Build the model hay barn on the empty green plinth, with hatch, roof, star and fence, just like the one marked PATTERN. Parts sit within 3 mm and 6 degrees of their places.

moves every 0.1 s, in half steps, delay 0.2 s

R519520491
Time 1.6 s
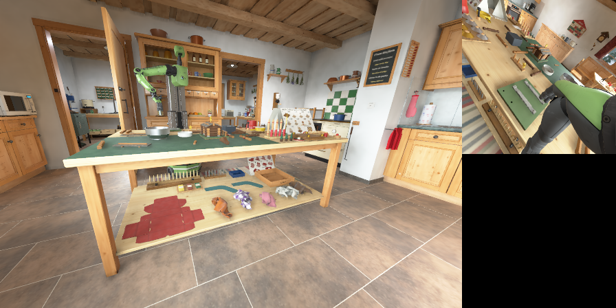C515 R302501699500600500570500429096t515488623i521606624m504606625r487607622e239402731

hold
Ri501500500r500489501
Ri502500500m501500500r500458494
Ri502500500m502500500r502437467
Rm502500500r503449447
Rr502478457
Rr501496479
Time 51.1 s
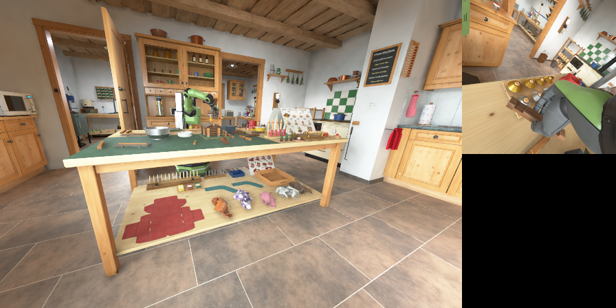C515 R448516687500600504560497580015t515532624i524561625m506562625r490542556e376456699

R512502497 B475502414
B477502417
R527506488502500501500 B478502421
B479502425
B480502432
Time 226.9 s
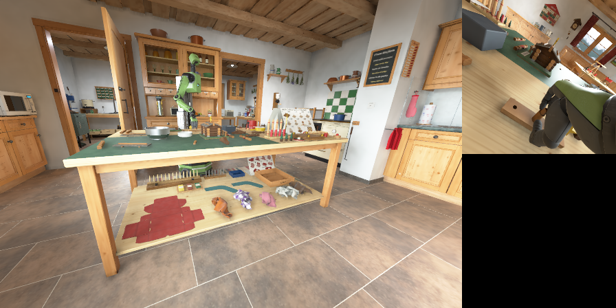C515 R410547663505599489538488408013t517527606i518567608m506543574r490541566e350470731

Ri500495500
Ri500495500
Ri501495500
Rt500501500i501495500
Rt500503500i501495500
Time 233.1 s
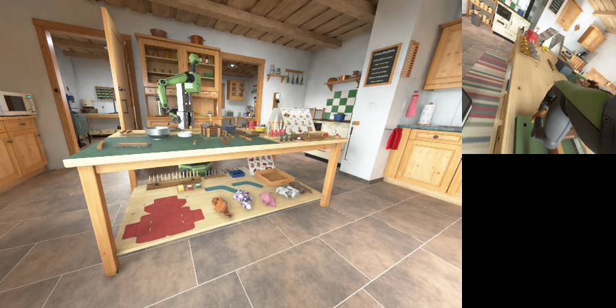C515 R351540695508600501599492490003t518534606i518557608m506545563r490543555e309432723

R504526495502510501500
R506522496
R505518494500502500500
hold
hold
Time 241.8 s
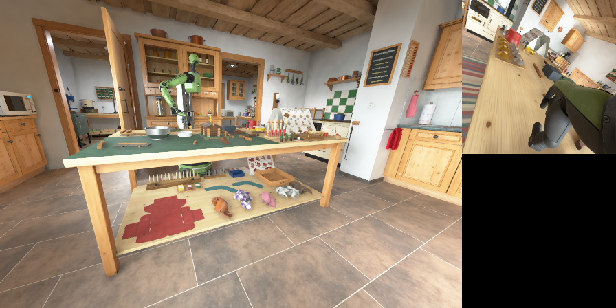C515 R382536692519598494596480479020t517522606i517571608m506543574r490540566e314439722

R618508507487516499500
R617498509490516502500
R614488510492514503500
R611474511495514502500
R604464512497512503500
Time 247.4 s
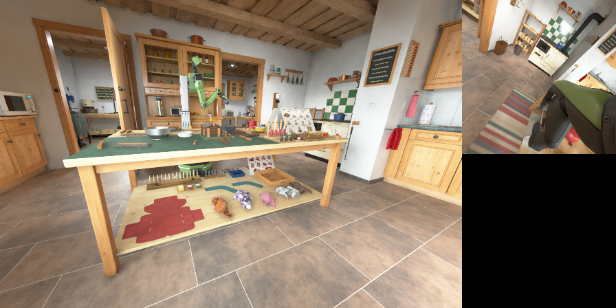C515 R481480832502600500594498534020t517522606i517571608m506543574r490540566e412484796

B505500501
B510500501
B515500502
B521500502
B525500503
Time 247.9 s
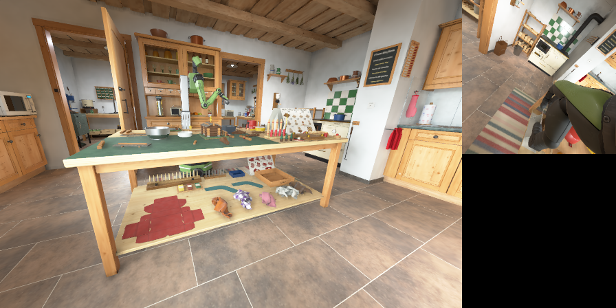C515 R483480833502600500594498534020t517522606i517571608m506543574r490540566e414484797

B530500503
B534500503
B538500504
B542500504
B547500505
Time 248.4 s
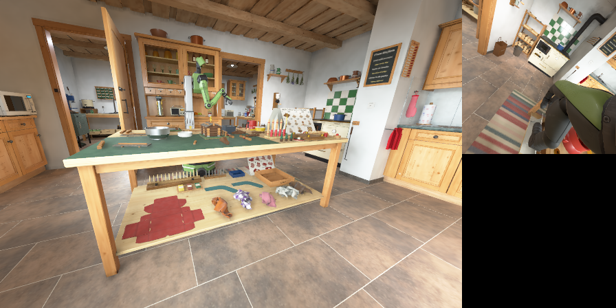C515 R496480839502600500594498535020t517522606i517571608m506543574r490540566e427484802

B551500505
B554500506
B557500506
B561500506
B564501507
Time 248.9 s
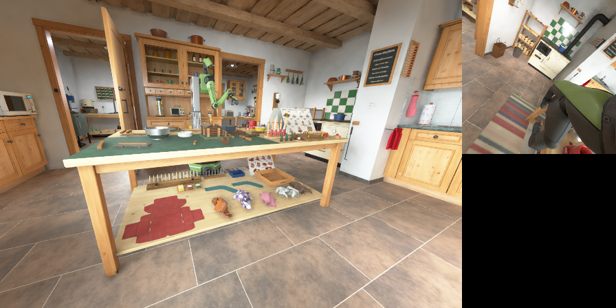C515 R522480851502600500593498537020t517522606i517571608m506543574r490540566e457484815

B567501507
B569501507
B571500506
B573500506
B575500507
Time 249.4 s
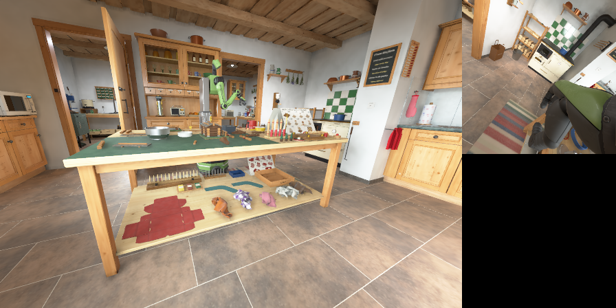C515 R553480867502600500592498539020t517522606i517571608m506543574r490540566e490484830

B576501509
B577501508
B578501507
B578500506
B578501507
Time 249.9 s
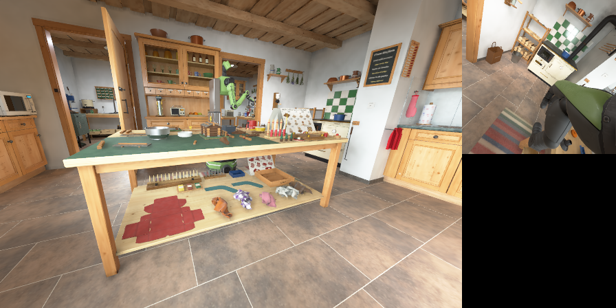C515 R585480885502600500591498542020t517522606i517571608m506543574r490540566e519484844

B578501508
B578501508
B577500506
B576500507
B575501508
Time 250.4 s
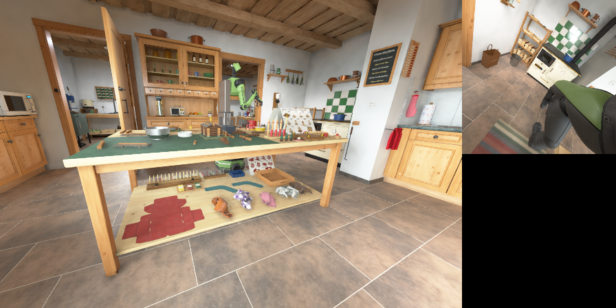C515 R621480906502600500590498544020t517522606i517571608m506543574r490540566e557484863

B573501508
B570501506
B568500505
B566500506
B563500507
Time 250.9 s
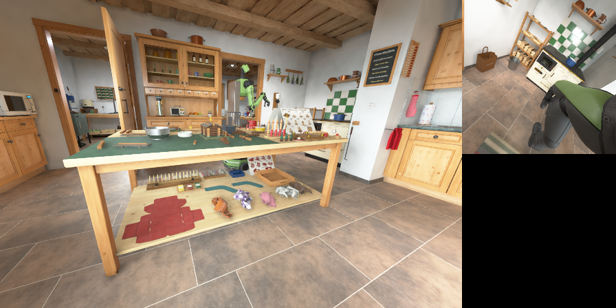C515 R655480927502600500589498546020t517522606i517571608m506543574r490540566e592484882

B560501507
B557501506
B553500504
B550500503
B546500505
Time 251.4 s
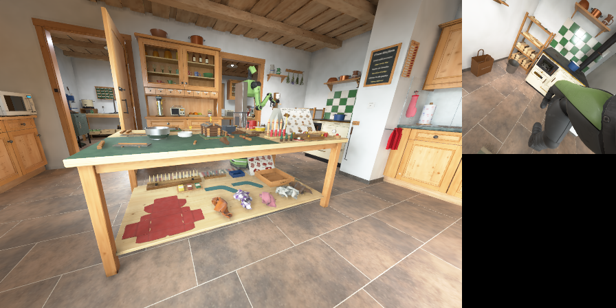C515 R686480947502600500587498549020t517522606i517571608m506543574r490540566e626484902

B541500505
B537500504
B533500503
B529500503
B524500503
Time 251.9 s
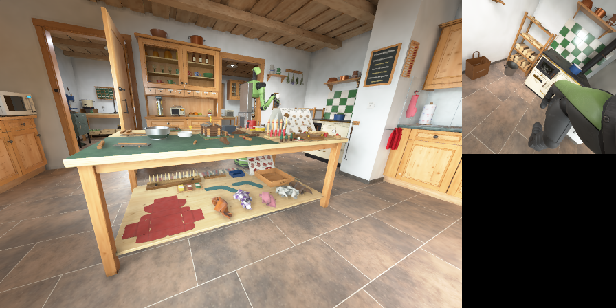C515 R705480959502600500587498550020t517522606i517571608m506543574r490540566e644484913

B519500502
B514500502
B509500501
B505500501
hold
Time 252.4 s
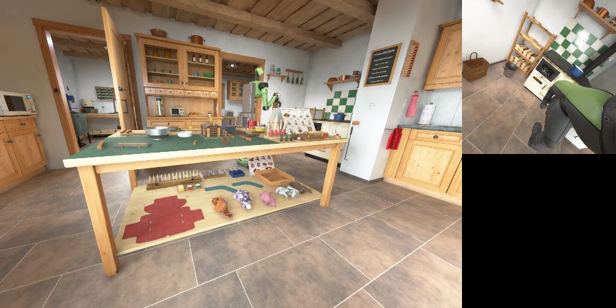C515 R713480965502600500586498550020t517522606i517571608m506543574r490540566e652484918

hold
hold
B502500498
B506500494
B511500489
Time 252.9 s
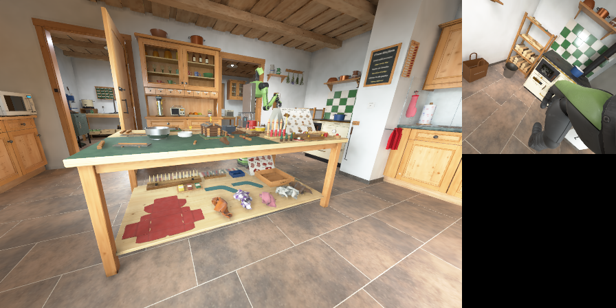C515 R714480966502600500586498551020t517522606i517571608m506543574r490540566e653484918

B516500483
B522500478
B527499472
B532499467
B537499463
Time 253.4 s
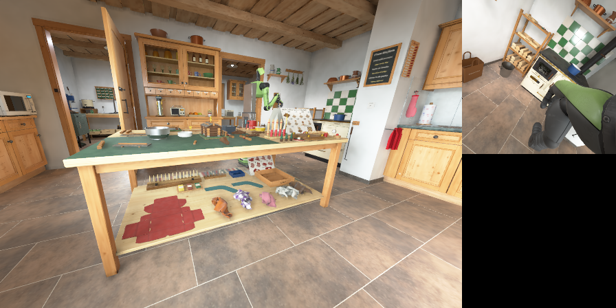C515 R722480963502600500589498546020t517522606i517571608m506543574r490540566e660484920

B542498459
R524504452 B546498453
B551498450
B555497447
B559497441
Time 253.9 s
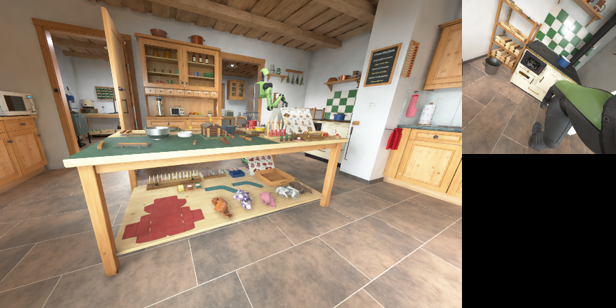C515 R744480955502600499595498532020t517522606i517571608m506543574r490540566e676484921

B561496438
B565496435
B568496433
B570495431
R506502448502500501500 B572495427
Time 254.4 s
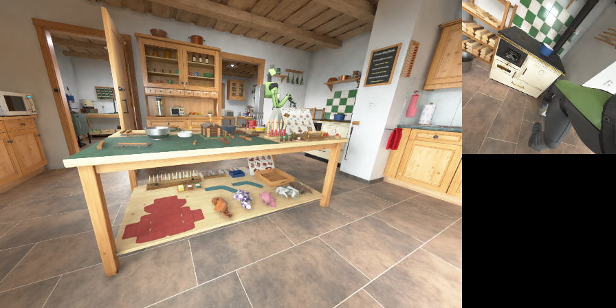C515 R773480936502600499599498510020t517522606i517571608m506543574r490540566e701484918

B574495427
B576495426
B577494423
B577494423
R486500463 B577494424
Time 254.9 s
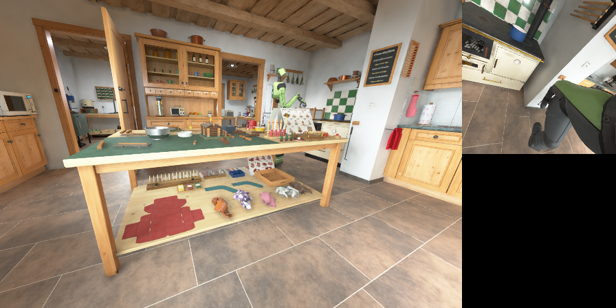C515 R803481903501600499598498483020t517522606i517571608m506543574r490540566e727484907

B577494425
B578494424
B576494426
B575494427
B573494428
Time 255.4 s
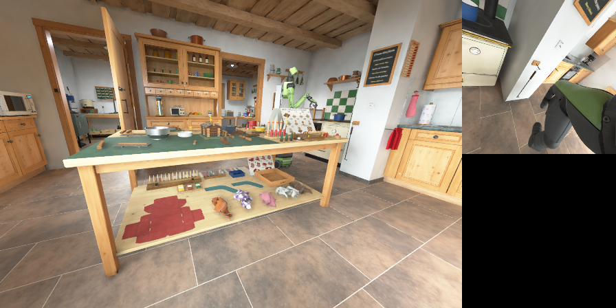C515 R820481865501600499591499458020t517522606i517571608m506543574r490540566e746484892

B571495431
B569495434
B566495435
B562495437
B560496442
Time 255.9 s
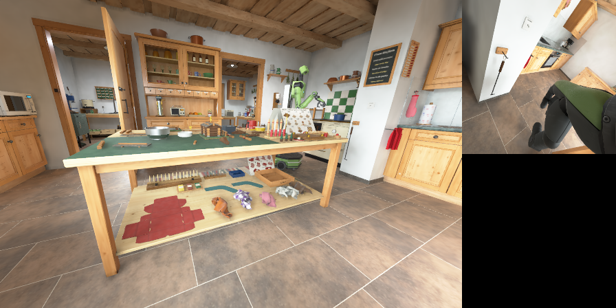C515 R826480825501600498577498436020t517522606i517571608m506543574r490540566e764484871

B556496446
R499500502 B552497450
B548497455
B544498461
B540498465
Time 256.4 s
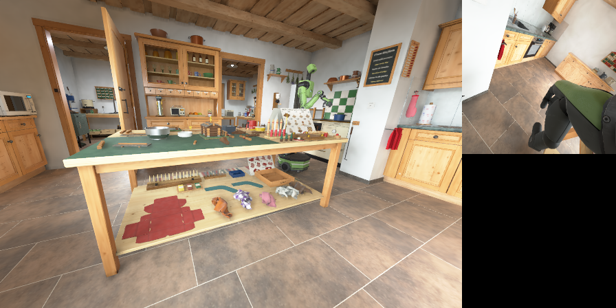C515 R825481788501600499560499420020t517522606i517571608m506543574r490540566e776484845

R505500498 B535498471
B530499475
B525499481
B519499486
R501500503 B514500490
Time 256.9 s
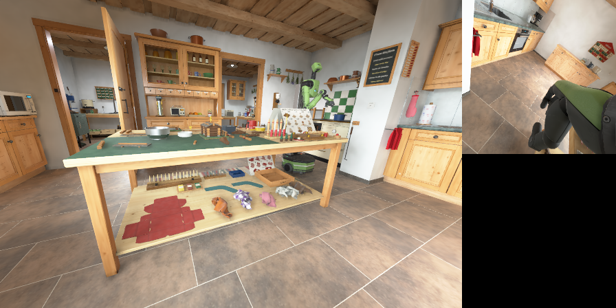C515 R820481768501600499548498413020t517522606i517571608m506543574r490540566e780484832

R502500501500500500500 B509500495
B504500497
hold
R498498504
hold
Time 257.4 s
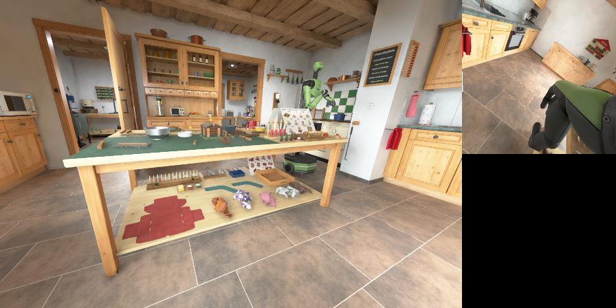C515 R820481763501600499546498411020t517522606i517571608m506543574r490540566e781484829

hold
hold
hold
hold
hold
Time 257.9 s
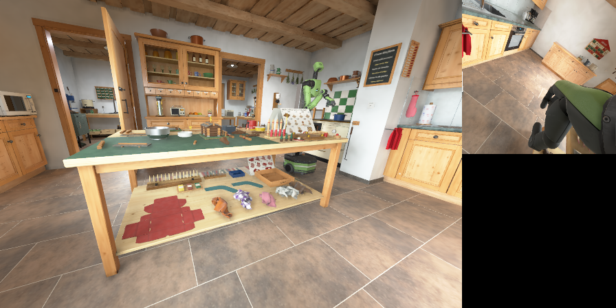C515 R819481763501600499546498411020t517522606i517571608m506543574r490540566e781484829

hold
hold
B501500500
B505500500
B510500500
B516500500
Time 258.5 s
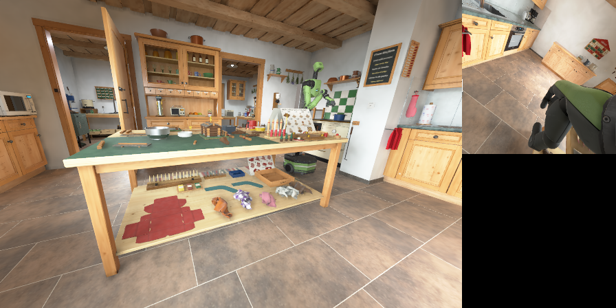C515 R819481763501600499546498411020t517522606i517571608m506543574r490540566e781484829

B522500501
B528500501
B533500502
B537500501
B542500501
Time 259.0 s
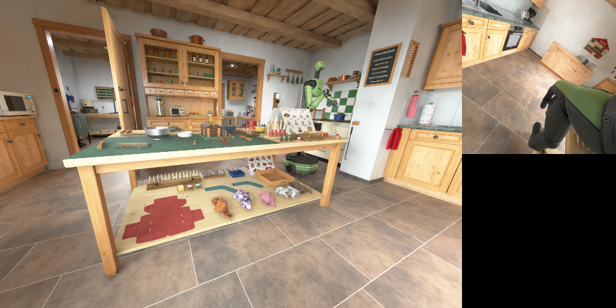C515 R822480755501600498545498411020t517522606i517571608m506543574r490540566e784484821

B547501500
B552501499
B556501497
B560500496
B563500495
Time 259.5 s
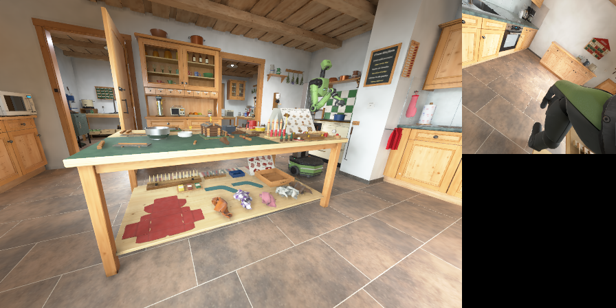C515 R831481735501600498544498410020t517522606i517571608m506543574r490540566e794484801

B566500496
B569500496
B571500495
B574500494
B575500494
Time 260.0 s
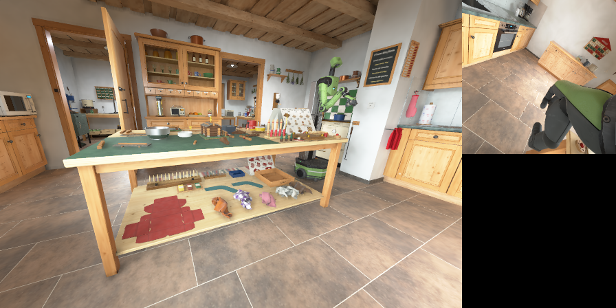C515 R844481704501600498543498410020t517522606i517571608m506543574r490540566e808484771

B576500494
B577500494
B578500494
B577500494
B577500494
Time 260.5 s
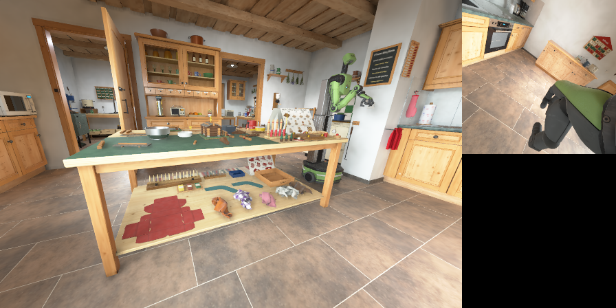C515 R861481665501600498541498409020t517522606i517571608m506543574r490540566e828484729

B576500493
B575500494
B573500494
B571499494
B568499494
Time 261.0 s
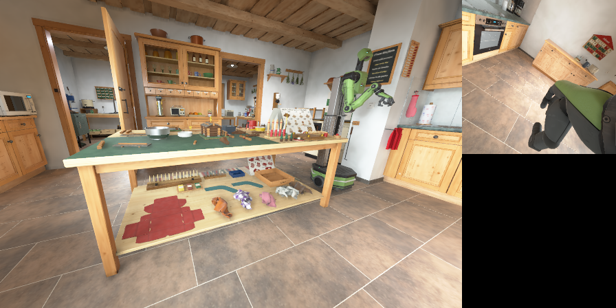C515 R873481632501600499540498408020t517522606i517571608m506543574r490540566e840484700

B566500496
B563500498
B559500496
B554500496
B551500496
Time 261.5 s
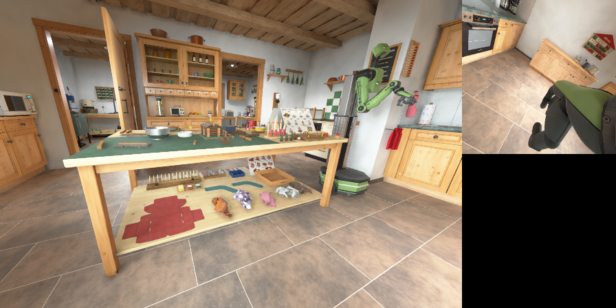C515 R886481596501600499538498407020t517522606i517571608m506543574r490540566e855484662

B547500496
B542500496
B536500497
B531500498
B526500498
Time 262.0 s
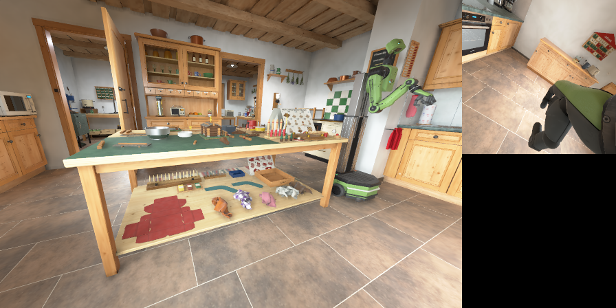C515 R894481575501600499537499407020t517522606i517571608m506543574r490540566e862484644

B521500499
B515500499
B509500499
hold
hold
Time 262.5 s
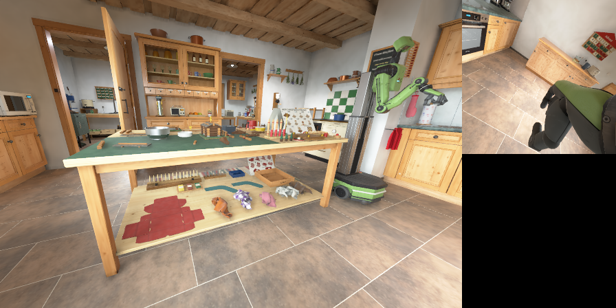C515 R898481562501600499536499407020t517522606i517571608m506543574r490540566e867484631

hold
hold
hold
hold
B503500497
